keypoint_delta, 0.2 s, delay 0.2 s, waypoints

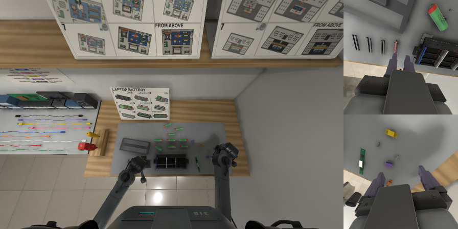R 314 861 42, 0 100 0, 70 0 71, 94. L -180 880 -28, 0 100 0, 100 0 0, 22. Base. Head 0 69. Camera 948, 0 93 36, 100 0 0

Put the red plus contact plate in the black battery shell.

R500499499499500501501500499 L480508500500500500500500500 B500500500 E500500
